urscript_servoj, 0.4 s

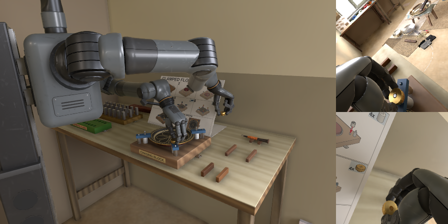R joints 84 33 -95 77 54 -59 87, 717 -28 142, 0 0 -100, 99 -16 0, 22, tips 17 27 123, 25 66 124, 6 65 124, -14 43 56. L joints 45 40 -67 123 53 -58 4, 413 -73 99, 1 0 -100, -17 99 0, 15, tips 9 -31 121, 25 -66 125, 6 -59 123, -14 -43 56. Torso joints 686. Base. Camera -27 -775 469, 48 82 -29, 85 -52 -4
servoj([1.4681, 0.5718, -1.6591, 1.3400, 0.9425, -1.0336, 1.5248]) # right
rq_move(197) # right
set_thumb([0.017, 0.027, 0.123]) # right
set_index([0.025, 0.066, 0.124]) # right
set_middle([0.006, 0.065, 0.124]) # right
set_ring([-0.014, 0.043, 0.056]) # right
servoj([0.7787, 0.7055, -1.1655, 2.1393, 0.9266, -1.0073, 0.0748]) # left
rq_move(214) # left
set_thumb([0.009, -0.031, 0.121]) # left
set_index([0.025, -0.066, 0.125]) # left
set_middle([0.006, -0.059, 0.123]) # left
set_ring([-0.014, -0.043, 0.056]) # left
set_torso([0.686])
set_base([0.000, 0.000, 0.0000])

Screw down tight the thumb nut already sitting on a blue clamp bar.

servoj([1.4685, 0.5729, -1.6589, 1.3422, 0.9419, -1.0345, 1.5258]) # right
rq_move(237) # right
set_thumb([0.018, 0.038, 0.121]) # right
set_index([0.024, 0.060, 0.122]) # right
set_middle([0.006, 0.059, 0.121]) # right
set_ring([-0.013, 0.043, 0.056]) # right
servoj([0.7773, 0.7054, -1.1720, 2.1522, 0.9267, -1.0145, 0.0804]) # left
rq_move(188) # left
set_thumb([0.016, -0.025, 0.123]) # left
set_index([0.025, -0.070, 0.125]) # left
set_middle([0.006, -0.065, 0.124]) # left
set_ring([-0.013, -0.043, 0.057]) # left
set_base([0.000, 0.000, -0.0002])
